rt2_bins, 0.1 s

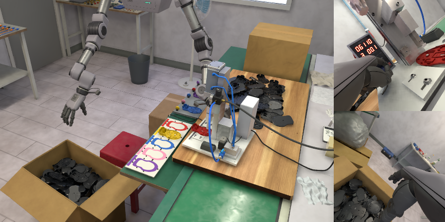R 641 -76 51, -1 -11 -99, 100 -9 0, 96, tips 15 -12 123, 26 105 124, 5 106 125, -16 106 122, -40 102 103. L 343 653 58, 23 48 -85, -38 -76 -53, 0, tips 32 -78 95, 26 -110 121, 5 -41 64, -11 -37 59, -27 -36 54. Base. Camera 1657 928 963, -77 -36 -53, -44 90 2

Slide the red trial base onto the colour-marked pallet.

0 128 128 128 128 128 128 0 128 128 128 128 128 128 128 128 128 128 128 128 128 128 128 125 111 134 120 133 121 255 128 128 128 128 128 128 128 128 128 128 128 128 128 128 128 128 128 128
